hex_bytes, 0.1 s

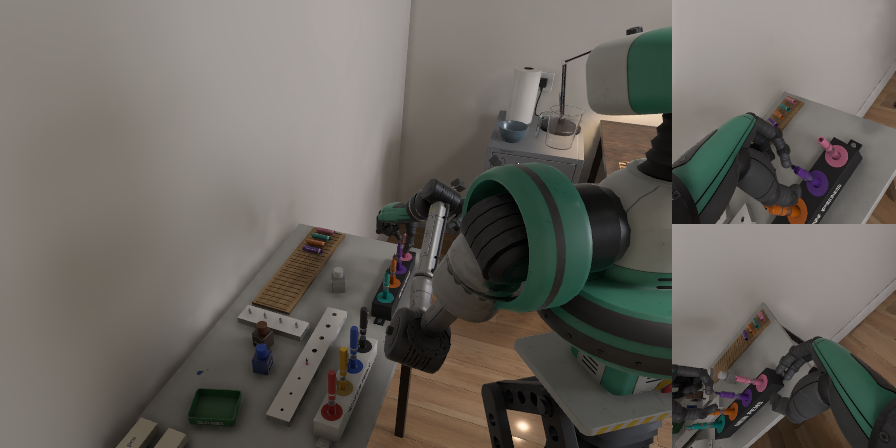R 284 735 1152, -71 30 -64, -51 39 76, 27, tips 15 26 124, 24 68 125, 6 67 125, -10 40 66, -22 39 60. L 144 715 1052, -7 99 9, 70 12 -70, 18, tips 12 -8 124, 19 -38 108, 6 -43 74, -9 -40 66, -22 -39 59. Base. Camera 840, 0 54 84, 100 0 0

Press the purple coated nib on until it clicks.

800800800800800800B81800800800800800800800800800800800800800800800800800800800800800D0D8008008007F48297E9800800800800800800800800800800800800
